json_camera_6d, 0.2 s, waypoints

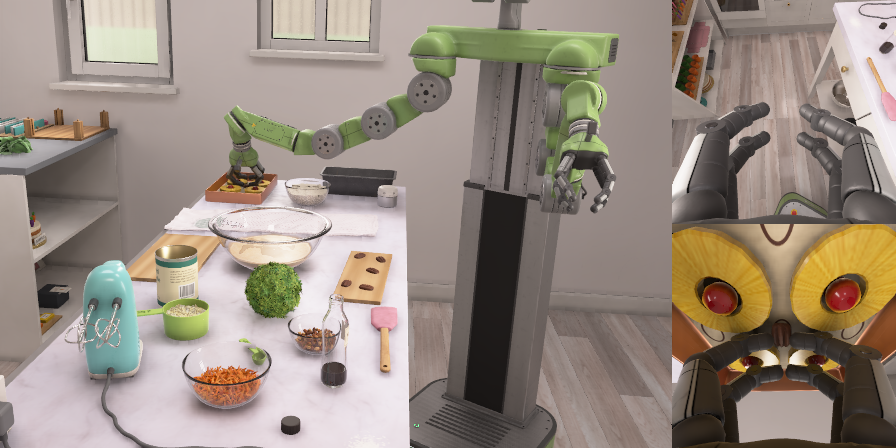R -299 -137 2365, 2 74 67, -99 -6 10, 14, tips 18 -17 131, 18 13 131, -18 9 129, -18 -9 129. L 494 -46 1396, -16 88 -45, -98 -8 18, 31, tips 18 24 147, 18 -23 147, -18 -24 147, -18 23 147. Base. Camera 1519, 3 -95 -30
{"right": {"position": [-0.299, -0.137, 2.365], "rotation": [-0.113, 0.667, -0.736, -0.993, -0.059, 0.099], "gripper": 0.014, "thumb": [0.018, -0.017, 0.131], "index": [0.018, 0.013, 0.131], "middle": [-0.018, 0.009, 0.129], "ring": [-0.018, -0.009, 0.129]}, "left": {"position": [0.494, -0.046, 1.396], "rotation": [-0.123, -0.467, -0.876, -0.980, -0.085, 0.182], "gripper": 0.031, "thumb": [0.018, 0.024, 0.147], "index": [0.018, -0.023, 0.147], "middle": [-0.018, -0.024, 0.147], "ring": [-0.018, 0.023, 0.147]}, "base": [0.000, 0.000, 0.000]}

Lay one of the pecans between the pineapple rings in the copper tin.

{"right": {"position": [-0.299, -0.137, 2.363], "rotation": [-0.113, 0.667, -0.736, -0.993, -0.059, 0.099], "gripper": 0.000, "thumb": [0.018, -0.014, 0.130], "index": [0.018, 0.009, 0.128], "middle": [-0.018, 0.008, 0.129], "ring": [-0.018, -0.009, 0.129]}, "left": {"position": [0.494, -0.046, 1.396], "rotation": [-0.122, -0.467, -0.876, -0.980, -0.085, 0.182], "gripper": 0.031, "thumb": [0.018, 0.024, 0.147], "index": [0.018, -0.023, 0.147], "middle": [-0.018, -0.024, 0.147], "ring": [-0.018, 0.024, 0.147]}, "base": [0.000, 0.000, 0.000]}
